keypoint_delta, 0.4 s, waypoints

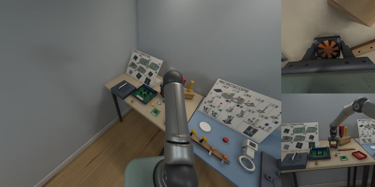R 230 721 686, 0 100 0, 46 0 -89, 65. Head -5 46. Camera 740, 0 72 70, 100 0 0

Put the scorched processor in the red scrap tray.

R500490500494500511505500490
